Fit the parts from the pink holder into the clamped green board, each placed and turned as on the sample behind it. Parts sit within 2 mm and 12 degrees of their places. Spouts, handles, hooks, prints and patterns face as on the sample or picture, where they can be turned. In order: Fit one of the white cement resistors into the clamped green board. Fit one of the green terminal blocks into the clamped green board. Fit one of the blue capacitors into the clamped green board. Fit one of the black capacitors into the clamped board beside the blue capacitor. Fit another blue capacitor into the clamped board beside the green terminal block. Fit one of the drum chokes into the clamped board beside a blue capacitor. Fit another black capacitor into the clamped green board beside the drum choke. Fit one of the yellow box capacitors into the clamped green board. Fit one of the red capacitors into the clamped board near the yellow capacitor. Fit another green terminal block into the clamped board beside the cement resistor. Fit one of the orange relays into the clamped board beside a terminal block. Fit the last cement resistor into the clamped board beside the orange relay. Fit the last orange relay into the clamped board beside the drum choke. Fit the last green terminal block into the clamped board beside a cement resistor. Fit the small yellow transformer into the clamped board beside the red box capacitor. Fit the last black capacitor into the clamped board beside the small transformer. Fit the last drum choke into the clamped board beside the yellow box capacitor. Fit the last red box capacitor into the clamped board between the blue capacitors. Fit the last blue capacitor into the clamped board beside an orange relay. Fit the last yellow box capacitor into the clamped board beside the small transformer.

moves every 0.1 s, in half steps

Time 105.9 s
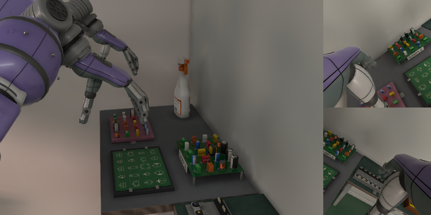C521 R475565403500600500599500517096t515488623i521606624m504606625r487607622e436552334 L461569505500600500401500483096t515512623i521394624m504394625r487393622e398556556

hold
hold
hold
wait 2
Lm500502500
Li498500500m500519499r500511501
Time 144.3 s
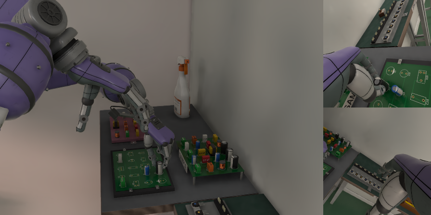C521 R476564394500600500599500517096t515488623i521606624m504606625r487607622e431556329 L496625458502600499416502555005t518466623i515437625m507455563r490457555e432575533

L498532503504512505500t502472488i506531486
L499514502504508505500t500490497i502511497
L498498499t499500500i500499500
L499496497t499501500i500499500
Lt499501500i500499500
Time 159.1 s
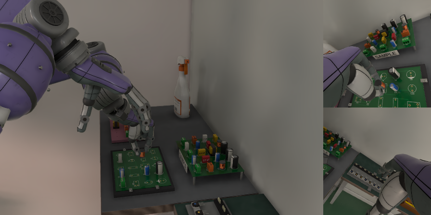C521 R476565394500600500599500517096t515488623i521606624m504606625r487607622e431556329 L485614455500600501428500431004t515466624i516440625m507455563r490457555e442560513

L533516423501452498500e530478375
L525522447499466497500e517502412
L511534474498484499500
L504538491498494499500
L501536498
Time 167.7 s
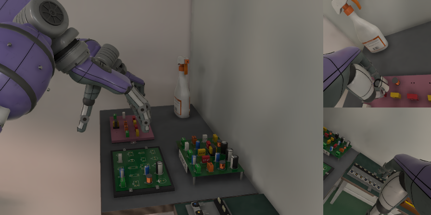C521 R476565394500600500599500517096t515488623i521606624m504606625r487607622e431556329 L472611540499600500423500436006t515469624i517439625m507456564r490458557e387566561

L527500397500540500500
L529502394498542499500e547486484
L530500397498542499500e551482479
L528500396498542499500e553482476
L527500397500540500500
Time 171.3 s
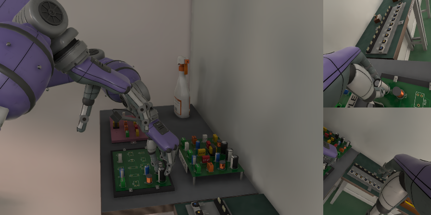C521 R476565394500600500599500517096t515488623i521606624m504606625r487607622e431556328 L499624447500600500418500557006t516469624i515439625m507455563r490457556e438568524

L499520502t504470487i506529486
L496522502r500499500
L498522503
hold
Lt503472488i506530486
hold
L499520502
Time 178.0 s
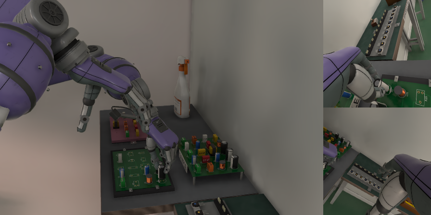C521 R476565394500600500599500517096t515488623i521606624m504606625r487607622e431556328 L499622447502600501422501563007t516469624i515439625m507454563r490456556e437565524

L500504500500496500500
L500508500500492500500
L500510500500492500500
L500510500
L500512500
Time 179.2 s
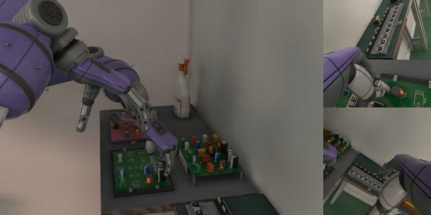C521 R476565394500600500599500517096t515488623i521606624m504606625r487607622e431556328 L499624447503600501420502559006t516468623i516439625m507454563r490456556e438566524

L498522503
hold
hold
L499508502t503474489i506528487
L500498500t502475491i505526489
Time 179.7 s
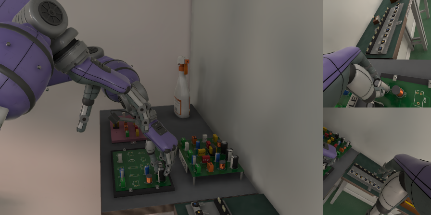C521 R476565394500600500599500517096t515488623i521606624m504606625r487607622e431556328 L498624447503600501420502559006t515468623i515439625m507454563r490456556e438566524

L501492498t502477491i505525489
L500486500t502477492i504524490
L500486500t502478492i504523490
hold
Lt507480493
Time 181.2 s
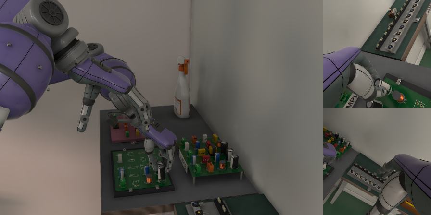C521 R476565394500600500599500517096t515488623i521606624m504606625r487607622e431556329 L498622447505600502407504536007t518469624i515438626m507455563r490456556e438563522

L500500500499466497500t500488496i502513495
L500500500499468497500i502514495
L498502499499468497500t500487496
L497502501499468497500i502514496e510490475
L500500500499466497500t499486496
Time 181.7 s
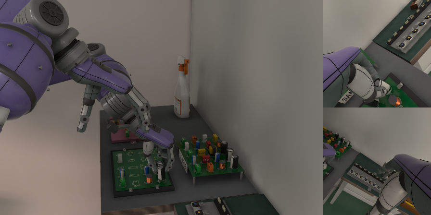C521 R476565394500600500599500517096t515488623i521606624m504606625r487607622e431556329 L498622447506600503400506507007t518469624i515438625m507454563r490456556e441562517

L501500503499466497500i502515495
L500500500499468497500t500485495i503516494
L498500499499472497500t500485495
L498500499499478497500t500484495i503517494
L500500500501486498500
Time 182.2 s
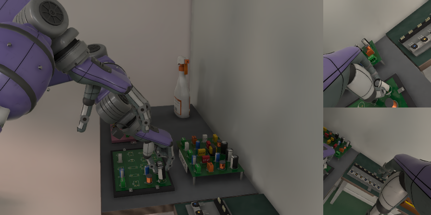C521 R476565394500600500599500517096t515488623i521606624m504606625r487607622e431556329 L498622447508600503402509482007t517469624i516439625m507454563r490456556e443562512

Lt500483495
L500500500500498500500i503518494
Lt501482494
Li503519493
L500500500500504500500t502481494
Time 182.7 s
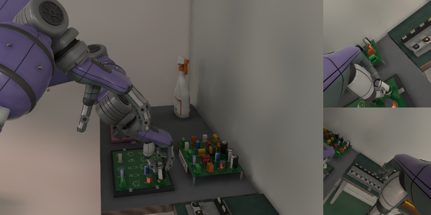C521 R476565394500600500599500517096t515488623i521606624m504606625r487607622e431556329 L498622447508600504402509480007t516469624i516439626m507454563r490456556e443562511

L500500500500510500500t502481493i503520492
L500500500501516503500
L500500500501524503500t502480493
L500500500501528503500i502521492
L500500500501530503500t502479493e490494522
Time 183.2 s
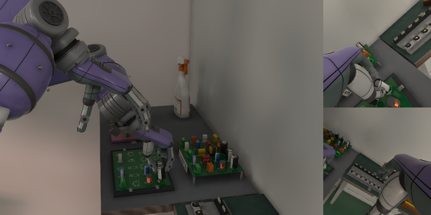C521 R476565394500600500599500517096t515488623i521606624m504606625r487607622e431556329 L498622447507600503400507499007t516469624i516439625m507454563r490456556e442563515

L500500500501530506500t502479492i503522491
L502498501502530504500
L503498499501530503500
L501500498501530503500
L500500500499530504500
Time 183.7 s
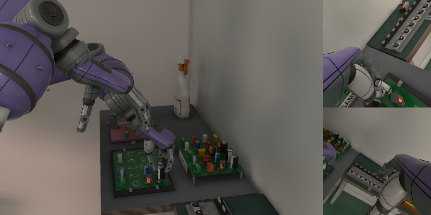C521 R476565394500600500599500517096t515488623i521606624m504606625r487607622e431556329 L498622447504600503404503526007t516468624i518439626m507454563r490456556e440562520

L500500500499530504500
L502500501501530503500
L500500500501530503500
L500500500501530503500e497496505
L502500501501530503500
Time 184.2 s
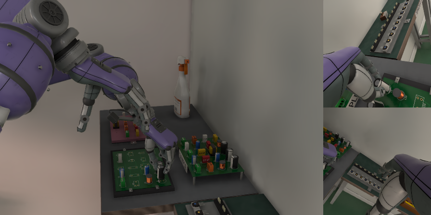C521 R476565394500600500599500517096t515488623i521606624m504606625r487607622e431556329 L498622447502600502414501552007t516468624i518439626m507454563r490456556e438563523

L501498498501526503500t503479493
L500500500501520503500
L500500500501514503500
hold
hold
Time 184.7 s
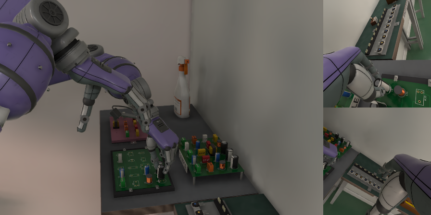C521 R476565394500600500599500517096t515488623i521606624m504606625r487607622e431556329 L498622447500600503422499563007t516468624i518439626m507454563r490456556e438564523

Lt504479492
hold
L500502500501492496500
L502506501501480491500
L502508501500478490500
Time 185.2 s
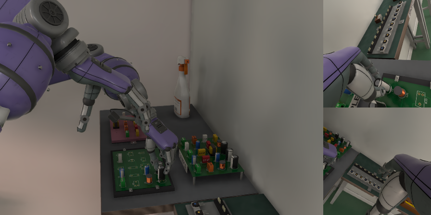C521 R476565394500600500599500517096t515488623i521606624m504606625r487607622e431556329 L499623447504600503417502555007t517468624i518438626m507454563r490456556e438564523

L500510500
L500512500
L500512500
L500514500
L502514501502500501500
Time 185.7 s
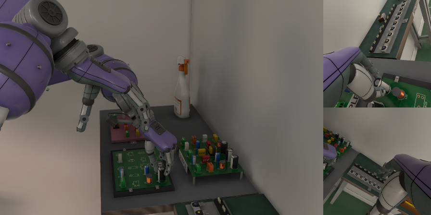C521 R476564394500600500599500517096t515488623i521606624m504606625r487607622e431556329 L499624447506600503415504553007t517468624i518439626m507454563r490456556e438565523

hold
hold
L501514503t505475490i502525489
L499516504t505471488i503529487
L499518504t505470487i503529486
L498520503i505529486
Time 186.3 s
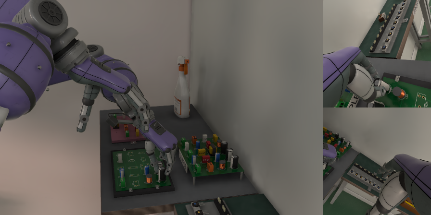C521 R476565394500600500599500517096t515488623i521606624m504606625r487607622e431556329 L499624447506600503415504553006t518468623i516439625m507454563r490456556e438565523

Lt504471488
hold
hold
L499508502t504474490i505527488
L500498500t504476491i505526489
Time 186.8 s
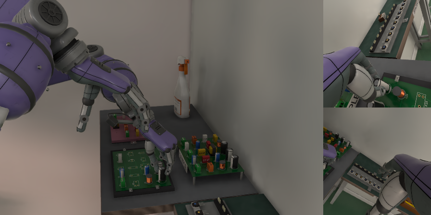C521 R476565394500600500599500517096t515488623i521606624m504606625r487607622e431556329 L499624448506600503415504553006t518468623i515439625m507454563r490456556e438565524

L500492500t503477491i505525490
L500488500i504524490
Lt500478492i504523491
L500496500
hold
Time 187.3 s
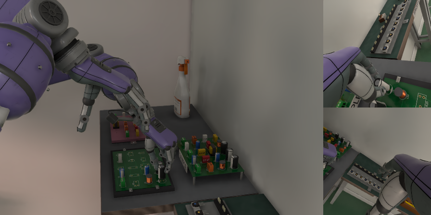C521 R476565394500600500599500517096t515488623i521606624m504606625r487607622e431556329 L499622448506600503415503553007t518468624i515439625m507454563r490456556e438564523

Lt502479492i504522491
hold
L498504499500510500500e498498503
L497510501500518500500e498500503
L497512501500514500500t500479493e497508508
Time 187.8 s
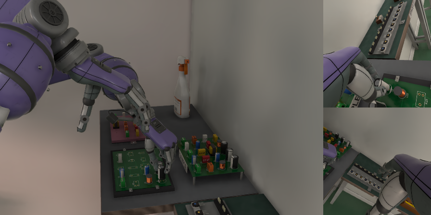C521 R476565394500600500599500517096t515488623i521606624m504606625r487607622e431556329 L499623447506600503419503558007t518468623i515439625m507454563r490456556e437564524

L498512499e499510504
L500512500e501508503
Re497496498 L500514500e500502500
hold
L499512502
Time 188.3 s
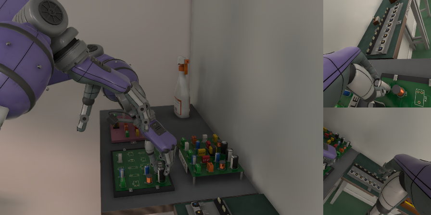C521 R476564394500600500599500517096t515488623i521606624m504606625r487607622e431555328 L499624447506600503420503560007t517468624i515439625m507454563r490456556e437564524

hold
hold
L499514502t501476490i505525489
L499516502t502472488i506529486
L498518503t502471488
L498520503i506530486
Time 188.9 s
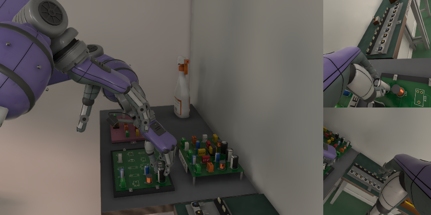C521 R476565394500600500599500517096t515488623i521606624m504606625r487607622e431555328 L498624447507600503420504560006t517468623i515439625m507454563r490456556e437565524

Lt501471488
hold
L498520503501500503500
hold
Lt502470486i506532484
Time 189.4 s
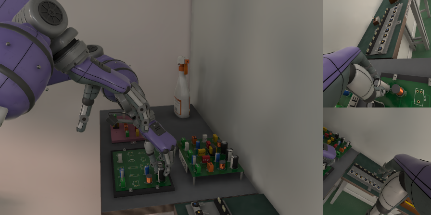C521 R476565394500600500599500517096t515488623i521606624m504606625r487607622e431555328 L498624447507600502421504561006t516468623i515439625m507454563r490456556e437565525

Lt502468485i506533483
L498522503
L498524503t502469486i506534483
L498524503
hold
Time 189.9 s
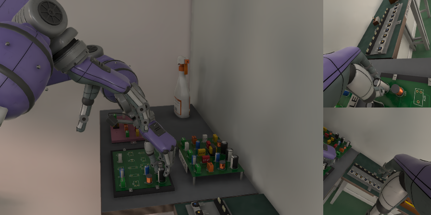C521 R476564394500600500599500517096t515488623i521606624m504606625r487607622e431555328 L498625447507600502421504561006t515467623i516438625m507454563r490456556e437565525

hold
L498528506t505464482i508538478
L498534506t505463481i508539477
L498538506
L497542505
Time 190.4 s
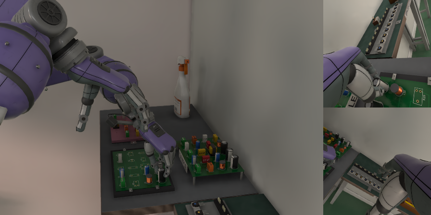C521 R476564394500600500599500517096t515488623i521606624m504606625r487607622e431555328 L498626447507600502421505561005t514466623i515438625m507454563r490456556e437566525

L497544508
L497544508
hold
L498544506
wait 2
L500544507504494505500
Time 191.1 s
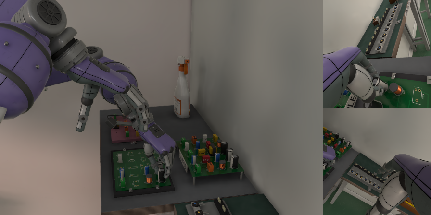C521 R476564394500600500599500517096t515488623i521606624m504606625r487607622e431556328 L498626447508600501420506560004t514465622i515437625m507454563r490456556e437567525

L500544507504490505500
L500544507504488505500
L501540506503488507500t504473488i506532486
L501518503t502490497i502512497
L500496500t501500500i500499500
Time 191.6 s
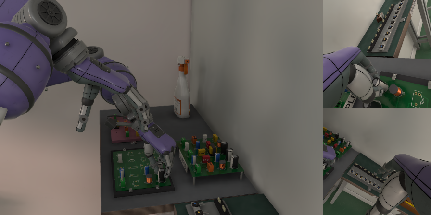C521 R476565394500600500599500517096t515488623i521606624m504606625r487607622e431556328 L498626447506600503416504554006t513466622i516436625m507454563r490456556e438566524

L500494500t501501500i500499500
Lt501501500i500498500e501488496
Lt501501500i500498500
L500498500t501503500i500497500
Lt500503500
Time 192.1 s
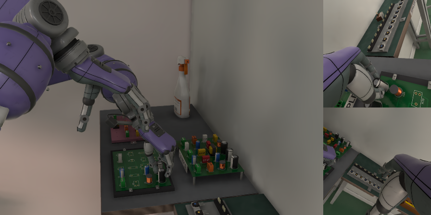C521 R476564394500600500599500517096t515488623i521606624m504606625r487607622e431555329 L498625447505600503416502554011t514470623i515432625m507454563r490456556e438564524

Lt500504500m500501502r500501502
Lt500504501m500502506r500502506
Lt501504501m500502507r500503507
L500498500t501501501i500502500m499501509r500502508
L500488500t501498501i500504500
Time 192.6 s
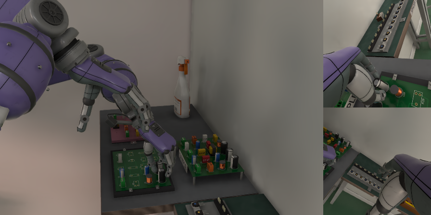C521 R476565394500600500599500517096t515488623i521606624m504606625r487607622e431555329 L498624447505600503416502554015t515474624i516432625m506457572r490460565e438564524

L499478502
L495470511500496500500t500497500i499504500
L493472524500492500500i500503499
R500500500 L486476549498484499500t501486496i502514496m500500498r500500498
L477484572497478501500t502476492i504524491m500500497r500500497
